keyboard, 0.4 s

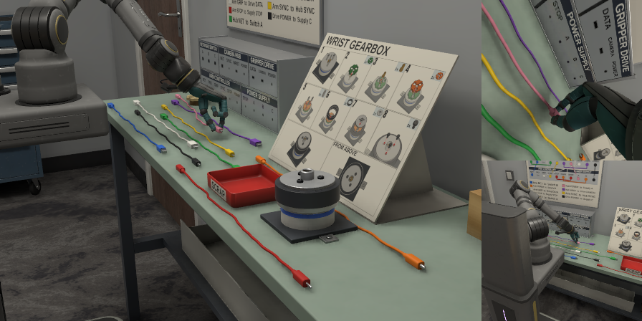R -71 390 1553, 15 93 -34, 95 -4 32, 1, tips 11 28 104, 16 47 106, 5 37 56. Base. Camera 1224, -1 30 96, 100 4 0

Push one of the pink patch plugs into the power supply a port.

> r4 x1 thumb 0 -2 1 index 0 2 1 middle 0 1 -2
